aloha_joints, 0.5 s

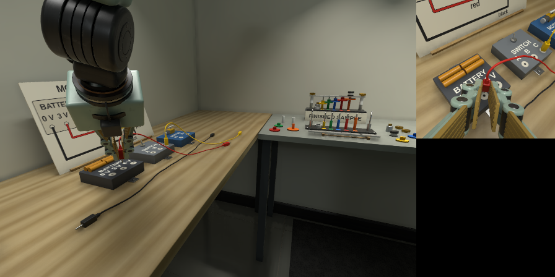R joints 5 57 104 -118 32 156, 951 -241 92, 47 -51 -72, -74 -67 -1, 12. Torso joints 222. Camera 534 167 283, 36 -89 -29, -93 -37 -2
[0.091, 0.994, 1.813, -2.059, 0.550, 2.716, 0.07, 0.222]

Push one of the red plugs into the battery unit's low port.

[0.090, 1.001, 1.815, -2.080, 0.559, 2.725, 0.00, 0.222]
